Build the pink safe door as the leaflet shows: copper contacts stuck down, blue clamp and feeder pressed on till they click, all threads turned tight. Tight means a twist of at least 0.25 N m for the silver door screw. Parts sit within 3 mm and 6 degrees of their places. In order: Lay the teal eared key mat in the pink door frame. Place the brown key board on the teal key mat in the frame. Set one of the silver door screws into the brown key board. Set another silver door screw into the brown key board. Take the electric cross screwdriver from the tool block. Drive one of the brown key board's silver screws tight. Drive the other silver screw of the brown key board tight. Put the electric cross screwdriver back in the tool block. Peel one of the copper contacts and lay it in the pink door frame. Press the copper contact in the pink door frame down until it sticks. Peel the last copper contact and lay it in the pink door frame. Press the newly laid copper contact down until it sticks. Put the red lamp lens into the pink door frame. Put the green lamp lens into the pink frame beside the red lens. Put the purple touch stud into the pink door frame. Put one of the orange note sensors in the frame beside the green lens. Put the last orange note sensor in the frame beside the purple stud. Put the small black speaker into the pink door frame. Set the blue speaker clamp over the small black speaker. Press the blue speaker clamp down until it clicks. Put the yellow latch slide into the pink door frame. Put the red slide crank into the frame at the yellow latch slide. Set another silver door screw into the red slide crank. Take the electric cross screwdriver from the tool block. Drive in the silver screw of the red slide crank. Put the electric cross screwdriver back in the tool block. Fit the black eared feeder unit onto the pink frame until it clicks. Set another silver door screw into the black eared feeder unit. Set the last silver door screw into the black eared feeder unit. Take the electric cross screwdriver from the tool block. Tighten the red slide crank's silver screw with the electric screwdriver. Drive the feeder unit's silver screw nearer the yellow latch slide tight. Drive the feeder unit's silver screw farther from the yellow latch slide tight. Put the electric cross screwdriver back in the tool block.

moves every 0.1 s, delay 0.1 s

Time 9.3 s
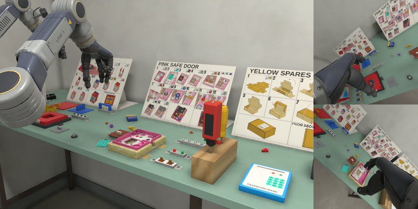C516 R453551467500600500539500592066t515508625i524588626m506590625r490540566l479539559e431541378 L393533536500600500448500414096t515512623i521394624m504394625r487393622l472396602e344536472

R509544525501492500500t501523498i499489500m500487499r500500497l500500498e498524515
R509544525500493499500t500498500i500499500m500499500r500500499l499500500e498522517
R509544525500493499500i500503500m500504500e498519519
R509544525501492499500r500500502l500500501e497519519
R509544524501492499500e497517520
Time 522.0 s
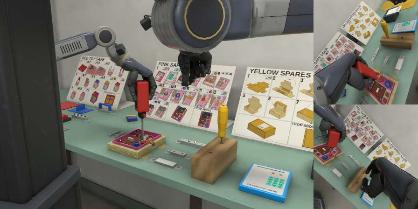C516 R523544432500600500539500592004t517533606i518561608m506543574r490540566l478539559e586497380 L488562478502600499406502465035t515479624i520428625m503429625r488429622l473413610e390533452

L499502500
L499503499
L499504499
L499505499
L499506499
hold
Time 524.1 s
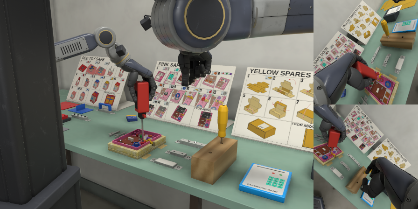C516 R523544432500600500539500592004t517533606i518561608m506543574r490540566l478539559e586497380 L488563478502600499406502465035t515479624i520428625m503429625r488429622l473413610e390534452

hold
hold
hold
L499505499
hold
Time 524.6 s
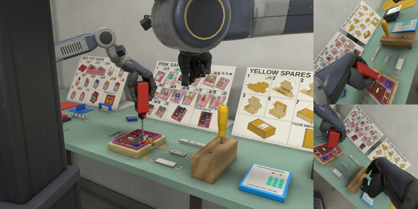C516 R523544432500600500539500592004t517533606i518561608m506543574r490540566l478539559e586497380 L488563478502600499406502465035t515479624i520428625m503429625r488429622l473413610e390534452

hold
hold
hold
hold
hold
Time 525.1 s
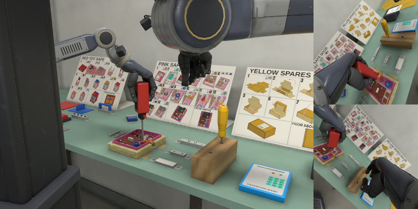C516 R523544432500600500539500592004t517533606i518561608m506543574r490540566l478539559e586497380 L488563478502600499406502465035t515479624i520428625m503429625r488429622l473413610e390534452

hold
Lt500458483
hold
L499504498
Lt496458483i501526492
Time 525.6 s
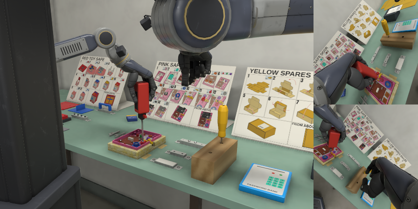C516 R523544432500600500539500592004t517533606i518561608m506543574r490540566l478539559e586497380 L488563478502600499407502464035t519478624i519427625m503429625r488432621l473413610e390534452

hold
Lt490460482i501528491r501505499
hold
Lt487460483i501529491
hold
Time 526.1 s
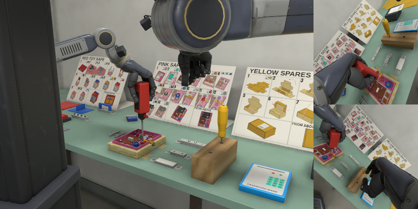C516 R523544432500600500539500592004t517533606i518561608m506543574r490540566l478539559e586497380 L488563478503600499407502463034t523477624i518426625m503430625r488434621l473413610e390534452

hold
L500503497500500501500
L500502498500498501500
L500501498500495500500
L500499498500493500500e500498501
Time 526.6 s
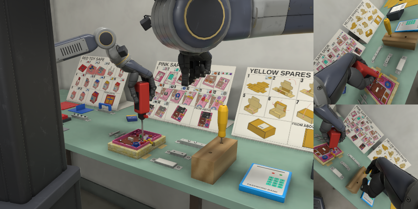C516 R523544432500600500539500592004t517533606i518561608m506543574r490540566l478539559e586497380 L488563478503600499410502456034t520478624i519426625m503430625r488433622l473413610e390534452

L500498498500493500500
L500496499500493500500t490459482i502528491m502512496
L500496499500492500500
L500496499500492500500t491459482i501526492
L500496498500491500500
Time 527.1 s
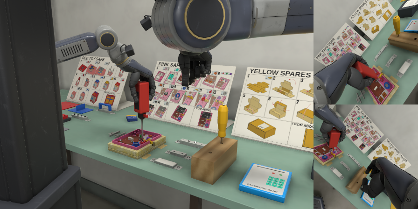C516 R523544432500600500539500592004t517533606i518561608m506543574r490540566l478539559e586497380 L489563478502600499419501441035t514479624i522428626m504429625r488430622l473413610e391534452

L500496499500490500500i499524492m501512496r500508497
L500497499500490500500
L500498499501490500500t498458483i499522493r500509497
L500498499501489500500e506498503
L500498499500489500500t503458484i499520494r500509497
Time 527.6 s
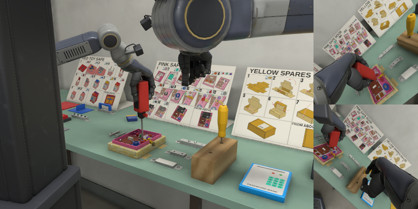C516 R523544432500600500539500592004t517533606i518561608m506543574r490540566l478539559e586497380 L489562478503600500433502426035t507480623i523431625m505428625r488426622l473413610e394534453

L500498500500489500500
L500498500500488500500t507458484i498518494r500510497
L499498500500488501500t509458484r500509497
L499498499500488501500
L499498499500488500500t510457484i499519494r500508498
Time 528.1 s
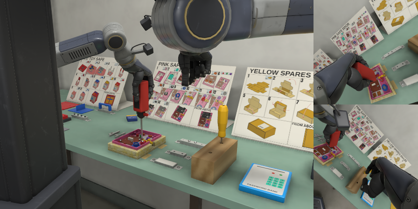C516 R523544432500600500539500592004t517533606i518561608m506543574r490540566l478539559e586497380 L489562479502600500453501412035t507480624i522431625m505428625r489426621l473413610e399534454

L500498499500489500500
L500498500501492500500e508496503
L500498500501495500500t509457483
hold
Lt510457483i499521493
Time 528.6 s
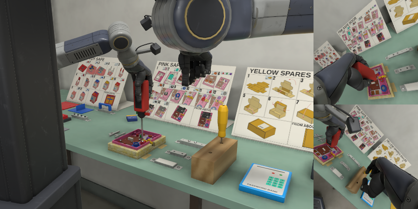C516 R523544432500600500539500592004t517533606i518561608m506543574r490540566l478539559e586497380 L490562479503600501463502407035t510480624i522430625m505428625r489427621l473413610e402534455

hold
hold
L499495499
L499492499
L503490498499500500500
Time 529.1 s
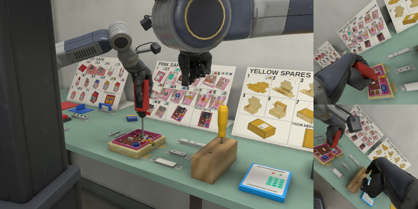C516 R523544432500600500539500592004t517533606i518561608m506543574r490540566l478539559e586497380 L489560479502600501463502407035t514479624i523429625m505428625r489428621l473413610e403533455

L507490498
L512493497
L516498495
L518500494t507457482r499506499
L517501495
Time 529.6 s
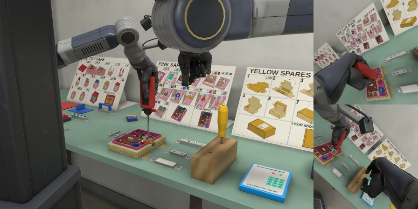C516 R523544432500600500539500592004t517533606i518561608m506543574r490540566l478539559e586497380 L497559477502600500463500407035t514479624i523429625m505428625r488428621l473413610e410531457

L510504496
L503508498e501501500
L499509499i498524493
L498508499
L498508499
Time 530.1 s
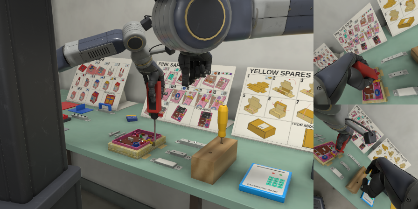C516 R523544432500600500539500592004t517533606i518561608m506543574r490540566l478539559e586497380 L500563477502600500463501407035t517479624i522428626m505428625r487429621l473413610e412533456

L498507500
L497504501
L496500501
L496499500
L497498500
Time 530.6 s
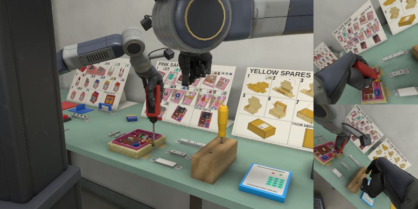C516 R523544432500600500539500592004t517533606i518561608m506543574r490540566l478539559e586497380 L499566477502600500463501407035t517479624i522428626m505428625r487429621l473413610e411534456

Lt503458483i498525492r501505499
L498498500
L497499500
hold
hold
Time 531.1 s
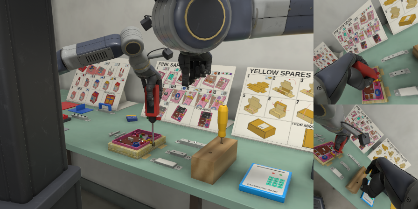C516 R523544432500600500539500592004t517533606i518561608m506543574r490540566l478539559e586497380 L498566478502600500463501407035t517479624i522428626m505428625r488429621l473413610e410534455

L499498499
hold
hold
Lt502458483
L498498500
L497498501
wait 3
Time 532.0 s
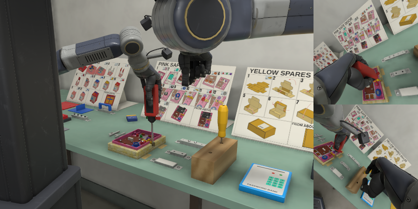C516 R523544432500600500539500592004t517533606i518561608m506543574r490540566l478539559e586497380 L498565478502600500463501407035t516479624i522428626m505428625r488429621l473413610e410534455

hold
hold
L498499499
L497499500t501459483m500513495
hold
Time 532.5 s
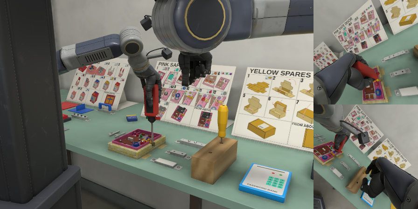C516 R523544432500600500539500592004t517533606i518561608m506543574r490540566l478539559e586497380 L497566478502600500463501407035t516479624i522428626m505428625r488429621l473413610e409534455

hold
hold
R510505498500499500500 L500498498
R522512498500497500500 L501498498
R533518496500495500500 L503496496
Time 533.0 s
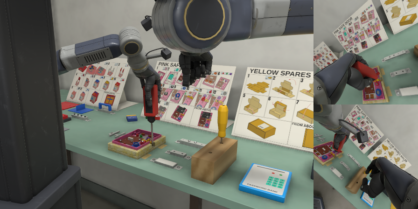C516 R528547432500600499537501593004t517533606i518561608m506543574r490540566l478539559e588501371 L497566478503600500463501407035t515479624i522428626m505428625r488429621l473413610e409534455

R540521495501494500500e500519428 L504493496
R543522495501494500500e493516429 L503488497
R542522495501494500500e488512437 L500482498
R541522496500494500500 L503476495
R542522497500494499500 L510473489500502500500
